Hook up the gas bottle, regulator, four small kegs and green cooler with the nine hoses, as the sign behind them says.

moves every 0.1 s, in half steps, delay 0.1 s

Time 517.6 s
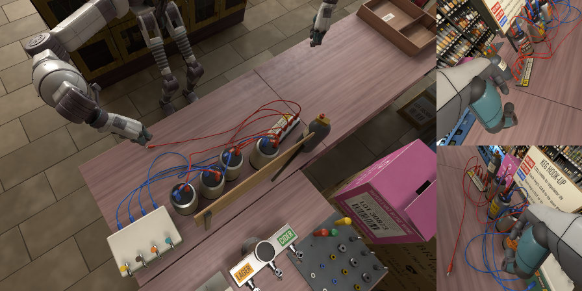C566 R431715346500600500598500480011t524536633i526580635m509555593e337695429 L620716484500600499510501599010t524464633i526420635m509445593e603673620

B500470500
B500467500
B500465500
B500464500
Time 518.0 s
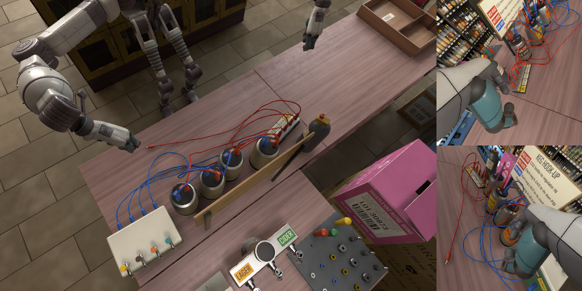C566 R419715337500600500598500480011t524536633i526580635m509555593e325695420 L609716476500600500510500599010t524464633i526420635m509445593e590673611

B500463500
B500464500
B500466500
B500468500
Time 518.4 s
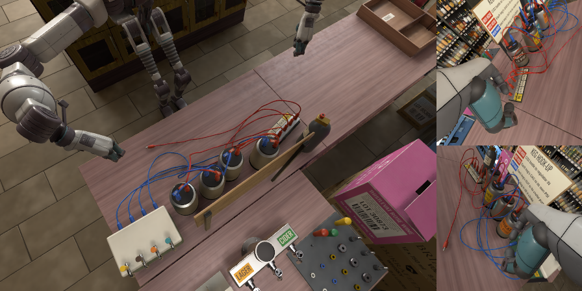C566 R408715329500600500598500480011t524536633i526580635m509555593e315695413 L598716468500600500510500599010t524464633i526420635m509445593e581673604

B500472500
B500477500
B500483500
B500488500
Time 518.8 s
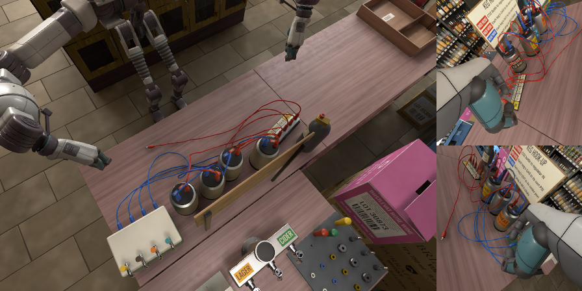C566 R398715322500600500598500480011t524536633i526580635m509555593e306695406 L588716460501600500510500599010t524464633i526420635m509445593e571673597

B500494500
hold
hold
hold
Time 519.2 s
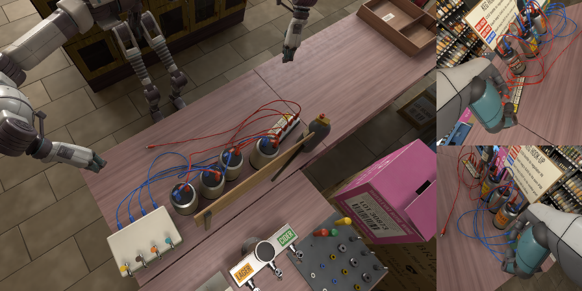C566 R395715320500600500598500480011t524536633i526580635m509555593e303695404 L585716459501600500510500599010t524464633i526420635m509445593e568673595

hold
hold
L489502493
L476506488500498500500
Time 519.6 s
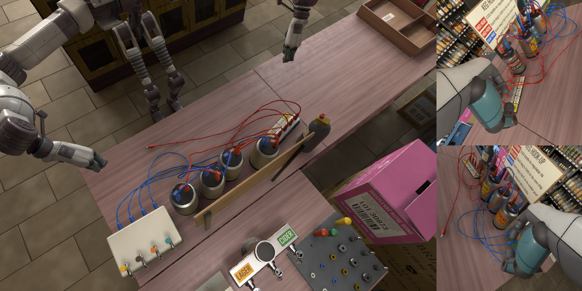C566 R396715320500600500598500480011t524536633i526580635m509555593e303695404 L585716459500600500510500599010t524464633i526420635m509445593e569673595

L457510476
L439514465499496502500
L419518454499494502500e503484472
L408520449499494502500e503478464
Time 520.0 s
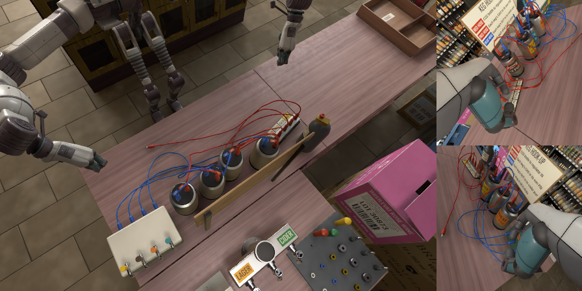C566 R396715320500600500598500480011t524536633i526580635m509555593e303695404 L577718454500600500508500600010t524464633i526420635m509445593e569673593

L403520446499494502500e503476455
L403522446499494504500e504482452
L405522446499494504500e504484445
L404522448499494504500e502480438
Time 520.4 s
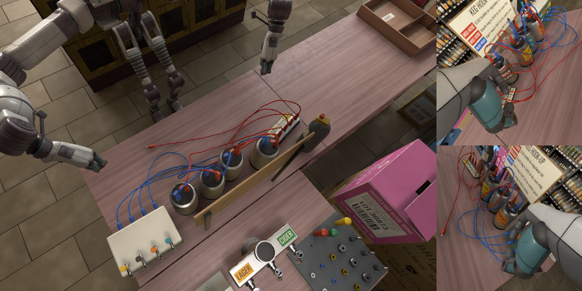C566 R396715320500600500598500480011t524536633i526580635m509555593e303695404 L557722443498600500504500600010t524464633i526420635m509445593e570668584

L404522448499494504500e500478436
L405520446e497474431
L403522446499494502500e495476422
L403522446499494502500e494480420
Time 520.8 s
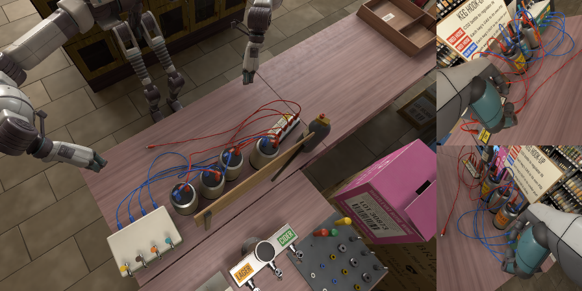C566 R396715320500600500598500480011t524536633i526580635m509555593e303695404 L535727431496600500499500600010t524464633i526420635m509445593e569662566

L405522446499494504500e491482417
L404522448499494504500e485478413
L404520448497494503500e482482411
L403518446498494501500e479484408
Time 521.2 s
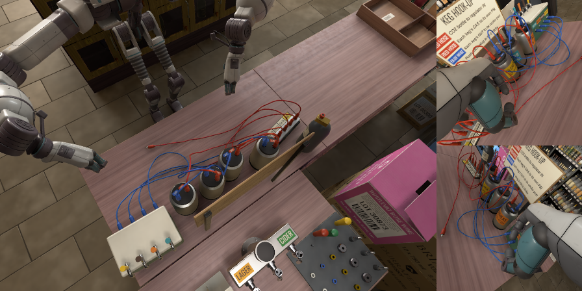C566 R396715320500600500598500480011t524536633i526580635m509555593e303695404 L517732422494600500495500600010t524464633i526420635m509445593e567659552

L405518446499494502500e475490405
L403518446499494502500e470492401
L405516446499494504500e467496405
L403518446497494503500e463496405
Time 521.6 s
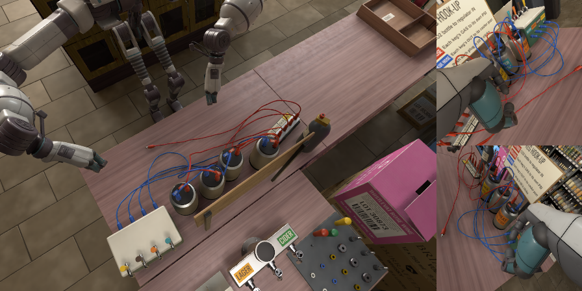C566 R396715320500600500598500480011t524536633i526580635m509555593e303695404 L493736409492600499490500599010t524464633i526420635m509445593e560655526

L404520448499494502500e459502404
L404520448499494502500e453506403
L406526447499494502500e449510404
L406532449498494501500e448516408
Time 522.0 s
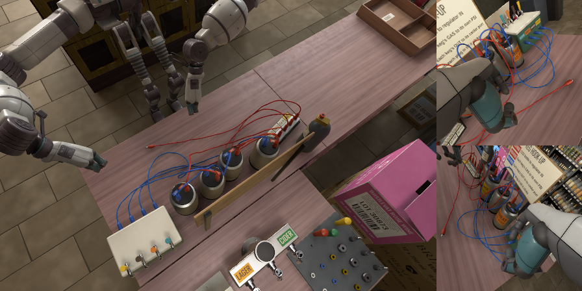C566 R396715320500600500598500480011t524536633i526580635m509555593e303695404 L476739400490600499486500599010t524464633i526420635m509445593e553656511

L410538450497494503500e443518411
L411544452497494503500
L412548450499494502500
L414550451499494502500e438538420
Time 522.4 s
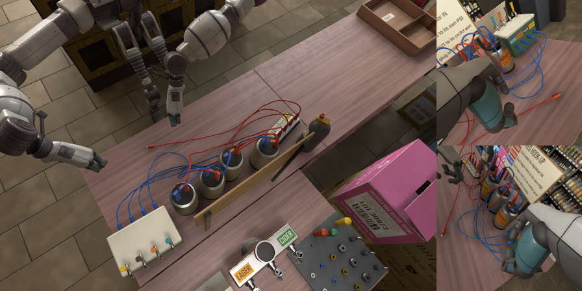C566 R396715320500600500598500480011t524536633i526580635m509555593e303695404 L456747389489599498482500598010t524464633i526420635m509445593e541660492

L422554457498494501500e440540429
L435560464498496501500e449544441
L453570475498498501500e462548455
Re500504500 L473576485498498501500e475552469
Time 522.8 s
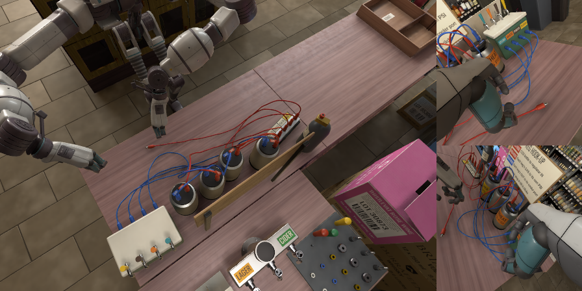C566 R396715320500600500598500480011t524536633i526580635m509555593e303695404 L440759380487599498478499597010t524464633i526420635m509445593e528668477

L489578493e489550480
L499568498
L501552502
L502532501
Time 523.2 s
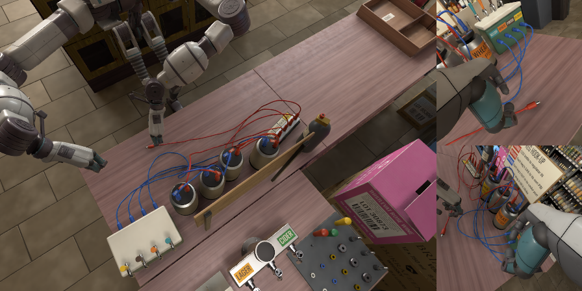C566 R396715320500600500598500480011t524536633i526580635m509555593e303695404 L436776378487599497477500597010t524464633i526420635m509445593e524680471

L500514500
hold
hold
hold
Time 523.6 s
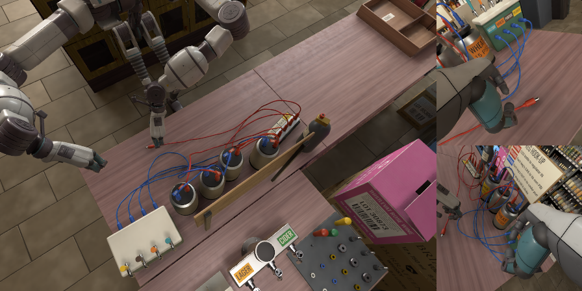C566 R396715320500600500598500480011t524536633i526580635m509555593e303695404 L436778378487599497477500597010t524464633i526420635m509445593e524682471

L500506500
L497516497
L493530496e490516491
L491542494500498500500e487524488
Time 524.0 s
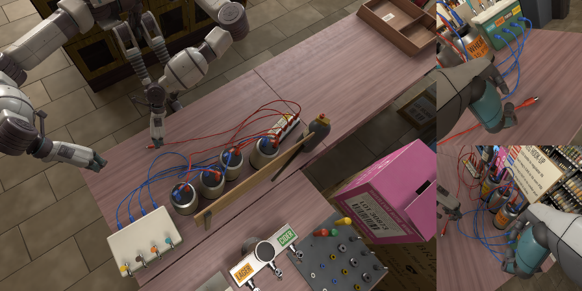C566 R396715320500600500598500480011t524536633i526580635m509555593e303695404 L435781378487599497477500597010t524464633i526420635m509445593e524683471

L489550493e487532488
L491554494502498501500e487540488
L493546494e488532491
L494540498e491528494
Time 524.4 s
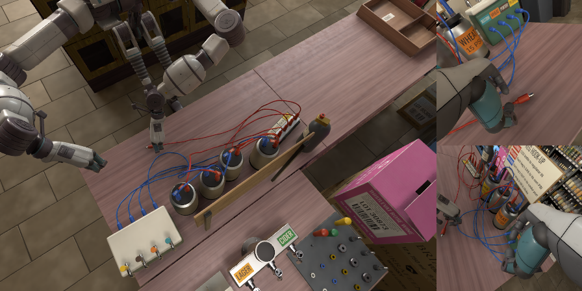C566 R396715320500600500598500480011t524536633i526580635m509555593e303695404 L433791376487599497476499597010t524464633i526420635m509445593e521689468

L498530499e495520497
L500522500
L500514500
L500510500
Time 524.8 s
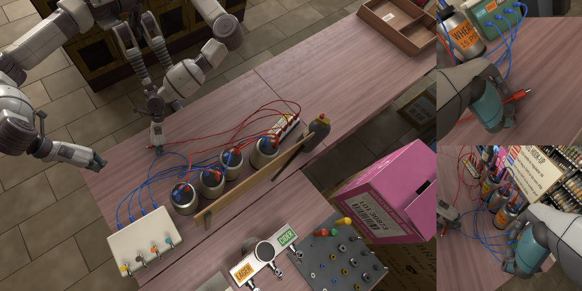C566 R396715320500600500598500480011t524536633i526580635m509555593e303695404 L433797376486599497476499597010t524464633i526420635m509445593e519695467

hold
hold
Lt500498500i500503500
Lt500496500i501505500
hold
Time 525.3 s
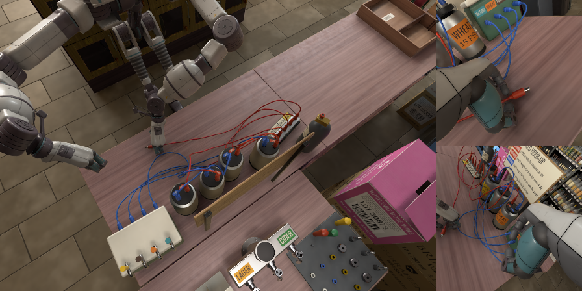C566 R396715320500600500598500480011t524536633i526580635m509555593e303695404 L433797376487599497476499597007t524462633i526423635m509445593e519695467

Lt500497500i501505500
Lt500498500i500504500
Lt500498500i500504500
Lt500497500i500504500
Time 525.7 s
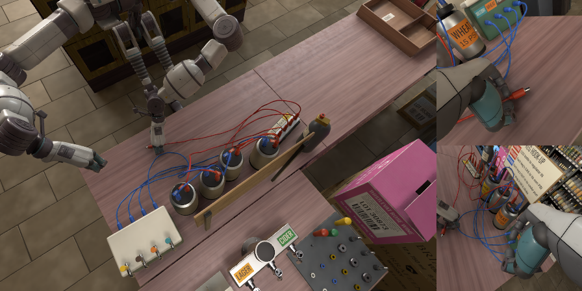C566 R396715320500600500598500480011t524536633i526580635m509555593e303695404 L433797376487599497476499597001t524459633i527428635m509445593e519695467

Lt500496500i501504500
Lt500496500i501504500
Lt500496500i501504500
Lt500496500i500505500
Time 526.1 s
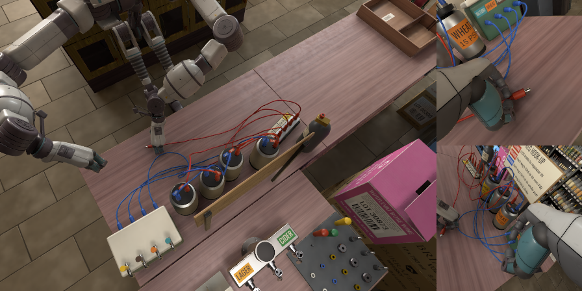C566 R396715320500600500598500480011t524536633i526580635m509555593e303695404 L433797376487599497476499597000t524456633i528432635m509445593e519695467

L500502500t500495500i499500500
Lt500496498i500504498m500500499
Lt501489494i502511493m500500496
Lt502483490i504518489
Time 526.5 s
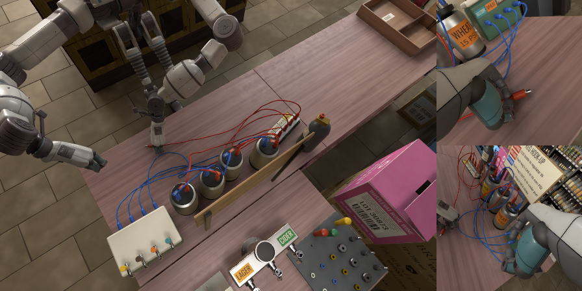C566 R396715320500600500598500480011t524536633i526580635m509555593e303695404 L433797376487599497476499597000t524454634i527433636m509445592e519695467

Lt502483491m500500496
Lt501488494i502512493m500500496
L500496500t501492496i502508496m500500496
L500490500t500493497m500500496
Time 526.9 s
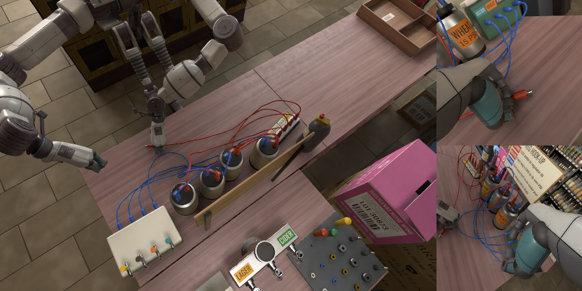C566 R396715320500600500598500480011t524536633i526580635m509555593e303695404 L433797376487599497476499597000t526452632i530436635m509445587e519695467

L500480500498500499500m500500496
L502466501t500492496m500500496e505476503
L506452502m500500496e509464506
L508444502t500490495i500510494e512460509
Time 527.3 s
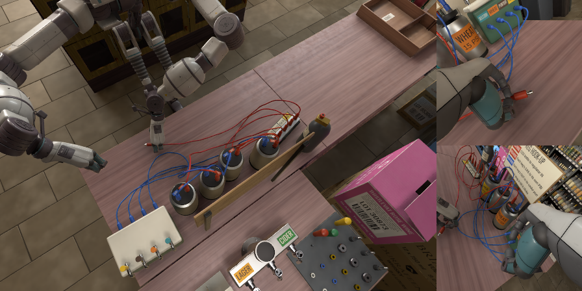C566 R396715320500600500598500480011t524536633i526580635m509555593e303695404 L433792376487599496476501597000t526452633i530435635m509445581e520693467

L510444503t501488494i501511493m500499498e510462509
L507452504t501486493i502513492e508464508
L506464502t502484492i503515491
L504482501t502483490i503516489
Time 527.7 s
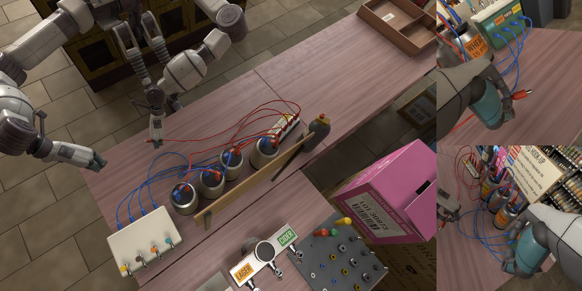C566 R396715320500600500598500480011t524536633i526580635m509555593e303695404 L435781377487599496476501597000t525452633i528435635m509444579e522684469

L502494499500498500500t502482490i503517489
Li503518489
L500500500500500500500
hold
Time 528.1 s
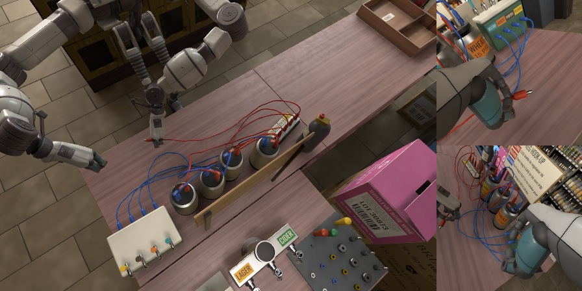C566 R396715320500600500598500480011t524536633i526580635m509555593e303695404 L435780377487599496475500597000t525452633i528436635m509444579e523683470

Lt502481489
Li504518488
hold
hold
hold
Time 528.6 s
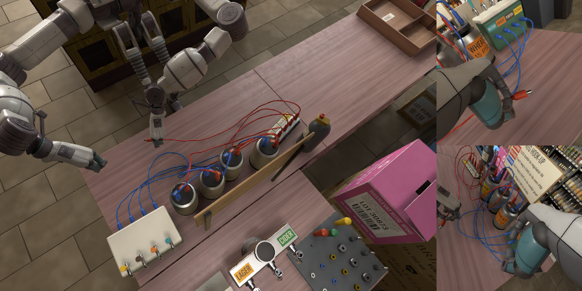C566 R396715320500600500598500480011t524536633i526580635m509555593e303695404 L435780377487599496475500597000t525452633i528436635m509444579e523683470

hold
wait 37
L505492503499500498500
L514480508499502496500
L528460513498504491500e512456516
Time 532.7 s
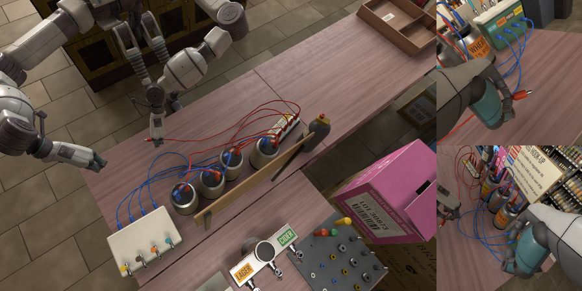C566 R396715320500600500598500480011t524536633i526580635m509555593e303695404 L436779377488599496475501597000t525452633i528436635m509444579e523683470

L539444518498506485500
L549426525495508480500
L556418529495508478500e523420539
L560412530495508478500e523416545
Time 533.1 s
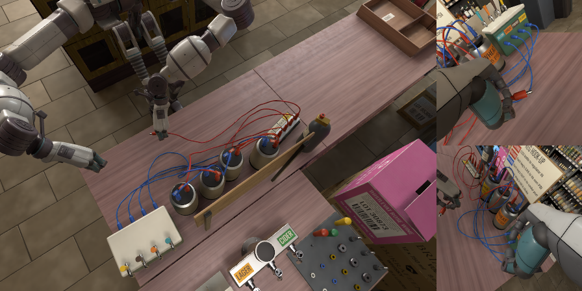C566 R396715320500600500598500480011t524536633i526580635m509555593e303695404 L445766381499600493480507598000t525452633i528436635m509444579e527672475

L560414530496508476500e520414549
L560414530496508476500e519418553
L558414530496508476500e517422554
L562416531496508476500e516426558
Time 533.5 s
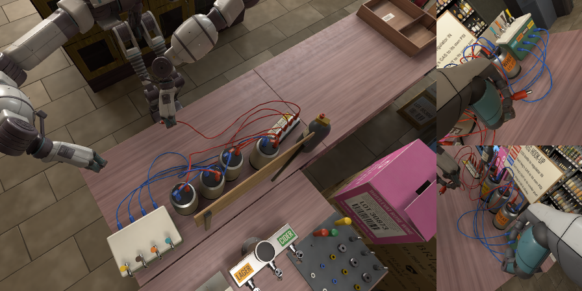C566 R396715320500600500598500480011t524536633i526580635m509555593e303695404 L459748387515598488488514598000t525452633i528436635m509444579e532655485

L565418529496508476500e517430562
L570426531495508478500e522440568
L577434530495508478500e523448570
L584440528496508476500e529462572
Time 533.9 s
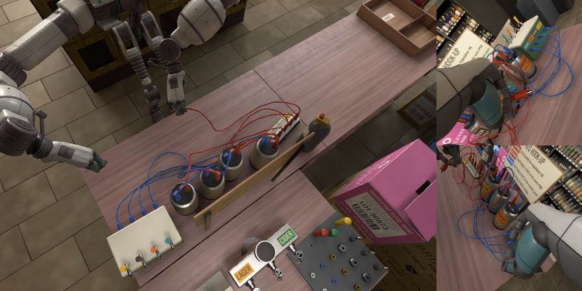C566 R396715320500600500598500480011t524536633i526580635m509555593e303695404 L474732393530594482497519598000t525452633i528436635m509444579e536641498

L587446529496508476500e545496572
L590450528494508476500e553512574
L592452528494508476500e559528575
L594450529494508476500e550518579
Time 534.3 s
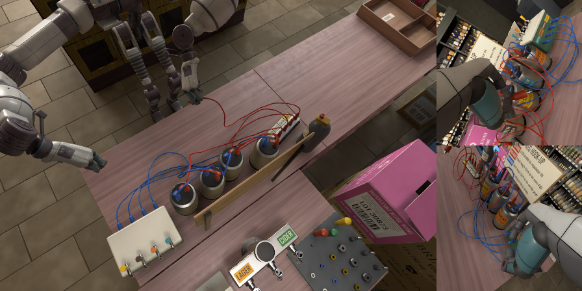C566 R396715320500600500598500480011t524536633i526580635m509555593e303695404 L492720399544587476507523597000t525452633i528436635m509444579e545638514

L593450531496508476500e547524581
L589450530496508476500e545528582
L592454528494508476500e538524582
L595458523494508476500
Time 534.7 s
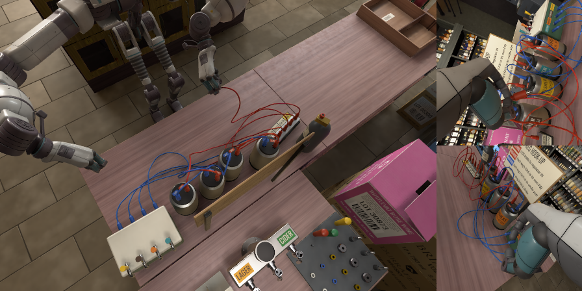C566 R396715320500600500598500480011t524536633i526580635m509555593e303695404 L512709404556577470517525595000t525452633i528436635m509444579e556643531

L597464517494508476500e534534575
L600476512494508474500e534548567
L606484505494508474500e527540563
L610486500494508474500e520528559
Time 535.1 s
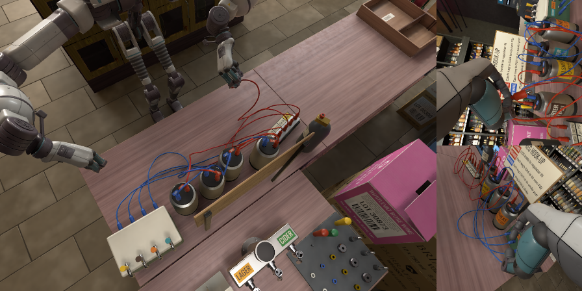C566 R396715320500600500598500480011t524536633i526580635m509555593e303695404 L534702407567564463527525593000t525452633i528436635m509444579e563650547

L608488497492510475500e515526554
L608490497492510475500
L608490499494510474500
L609492495494508474500
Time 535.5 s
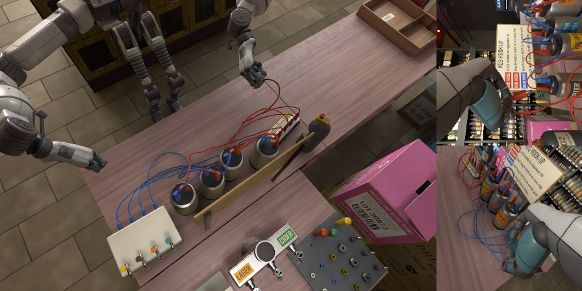C566 R396715320500600500598500480011t524536633i526580635m509555593e303695404 L557699406575550455538524590000t525452633i528436635m509444579e567655559

L606494490494508476500e509528527
L601500479493508478500e509526515
L595500467493508478500
L588506455495508480500
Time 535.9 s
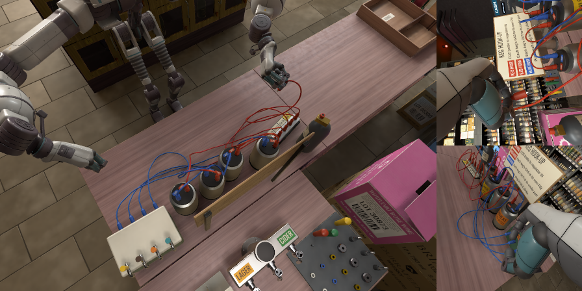C566 R396715320500600500598500480011t524536633i526580635m509555593e303695404 L579697402579534449547520586000t525452633i528436635m509444579e569661564

L584510448495508480500
L583510443494506482500e507542458
L581512443494506482500e506548454
L570508446494506484500e504548452
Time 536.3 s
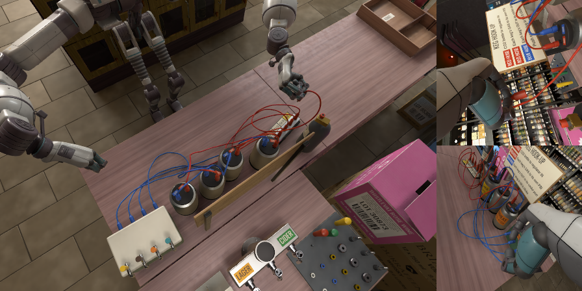C566 R396715320500600500598500480011t524536633i526580635m509555593e303695404 L599698390580520444554516583000t525452633i528436635m509444579e571671555

L559510456495506486500e504550460
L542502467496504491500e504538470
L528504480498502493500
L511500490
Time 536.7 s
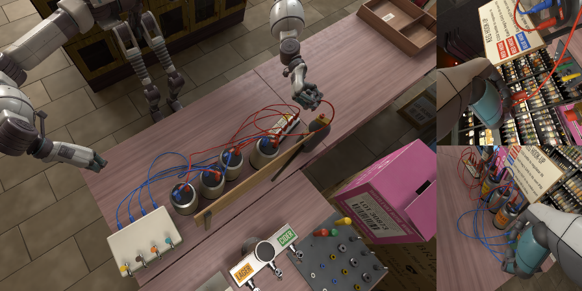C566 R396715320500600500598500480011t524536633i526580635m509555593e303695404 L608699382580514441557514581000t525452633i528436635m509444579e571678549

Lt502484492i503515491m500500499
Lt501488494i502511493m500499498
Lt501491496i502509495
Lm500501500
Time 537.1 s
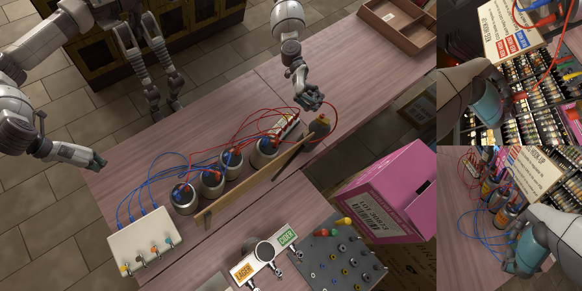C566 R396715320500600500598500480011t524536633i526580635m509555593e303695404 L609699382580513441558513580000t526452633i531436636m509443577e571680548

Lm500501501
Lt500491495
hold
hold
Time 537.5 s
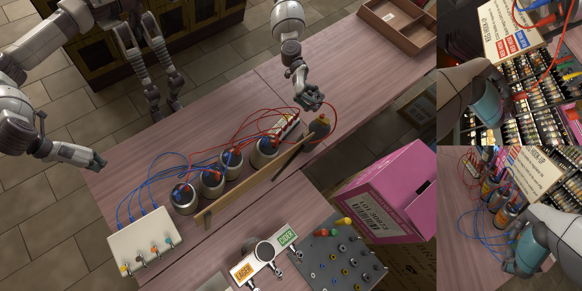C566 R396715320500600500598500480011t524536633i526580635m509555593e303695404 L609699382580513441558513580000t525452634i529435636m509444578e571680548

hold
hold
hold
L506502500
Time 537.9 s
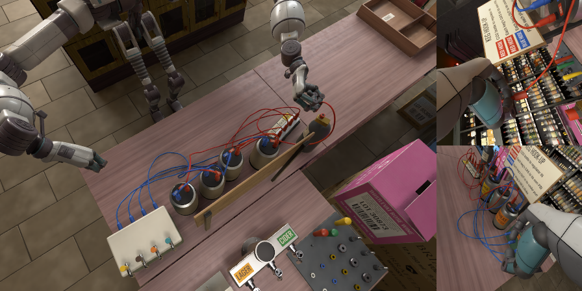C566 R396715320500600500598500480011t524536633i526580635m509555593e303695404 L609699382580513441558513580000t525452634i529435636m509444578e571680548

L516504502
L530510506498500499500
L541514509
L551520511498500501500t501490495i501510494
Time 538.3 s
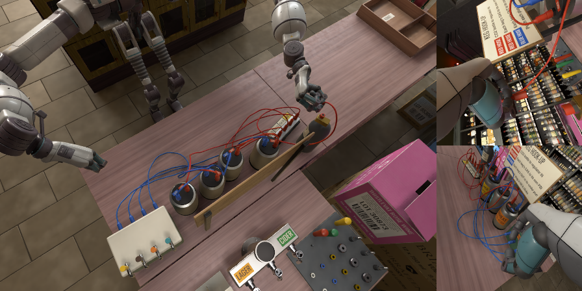C566 R396715320500600500598500480011t524536633i526580635m509555593e303695404 L613701382580512441558514580000t525452634i529435636m509444578e571682548

L555520510t500491495i500509494
L547522510498500499500
L533520507496500499500
L519516505
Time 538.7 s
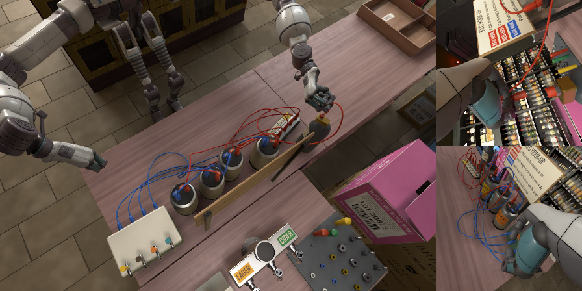C566 R396715320500600500598500480011t524536633i526580635m509555593e303695404 L623705384580512441558515580000t524452633i528435636m509444578e572690549

L510510503
L502502501
hold
hold
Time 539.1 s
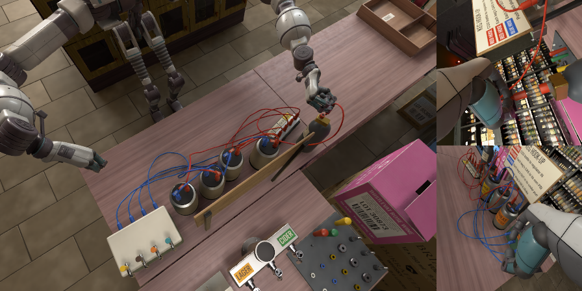C566 R396715320500600500598500480011t524536633i526580635m509555593e303695404 L625707385580511440558516580000t524452633i528435636m509444578e572695549

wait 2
L499504502
L498506506
L498508508
L498508508
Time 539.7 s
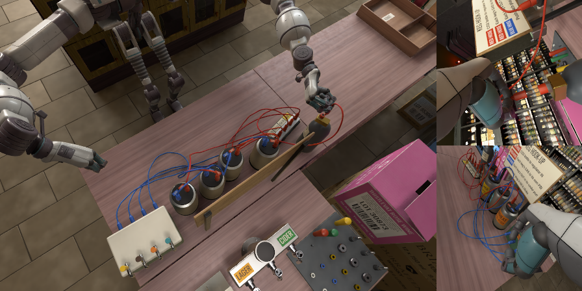C566 R396715320500600500598500480011t524536633i526580635m509555593e303695404 L625707385580511440558516580000t524452633i528435636m509444578e572696550

L498510508
L498510506
L499510504
L499510502
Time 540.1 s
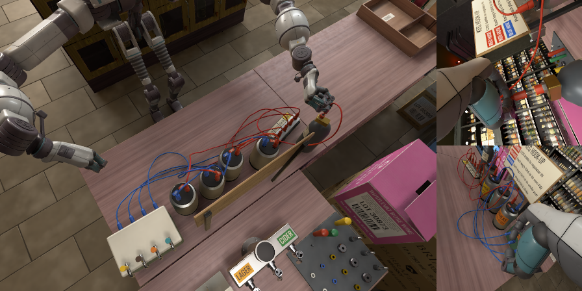C566 R396715320500600500598500480011t524536633i526580635m509555593e303695404 L625709387580511441558516580000t524452633i528435636m509444578e572698552

L500510500
L499510498
L499510498
L499510498
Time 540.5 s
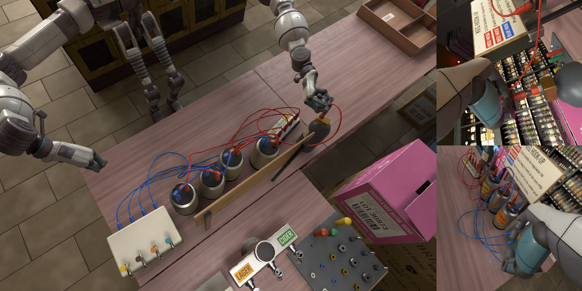C566 R396715320500600500598500480011t524536633i526580635m509555593e303695404 L625711387580511440558516580000t524452633i528435636m509444578e572699551

L501514498t501490495i502510494
L501516498t502488494i503512493
Lt502486492i503514491
Lt502484491i503515490
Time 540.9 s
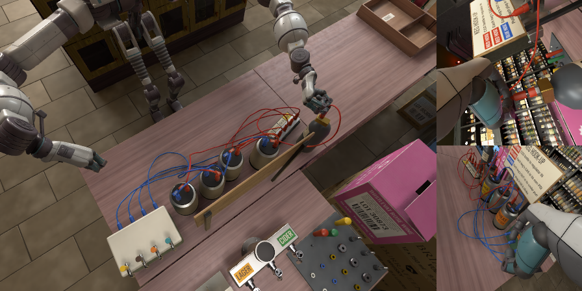C566 R396715320500600500598500480011t524536633i526580635m509555593e303695404 L624713387580511440558516580000t524452633i528435636m509444578e572701551

Lt503482490i504517489
Lt503481489i504519487
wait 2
L501512498
L499518496
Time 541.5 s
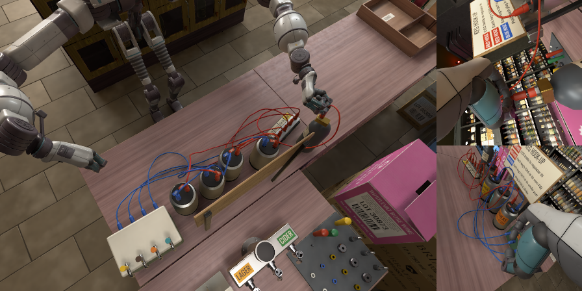C566 R396715320500600500598500480011t524536633i526580635m509555593e303695404 L624713387580511440558516580000t524452633i528435636m509444578e572701551

L499526496
L501534498
L502542499
L503548497
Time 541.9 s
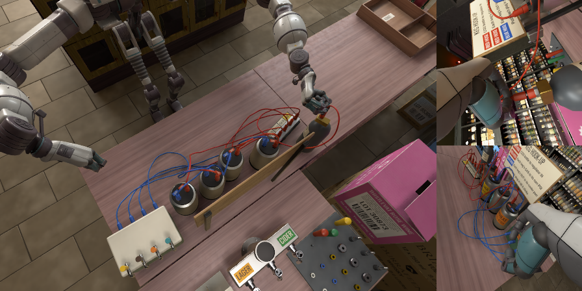C566 R395715321500600500598500480011t524536633i526580635m509555593e303695404 L624713387580511441558517580000t524452633i528435636m509444578e572703551

L503548495
L501544496
L501538496
L501532496
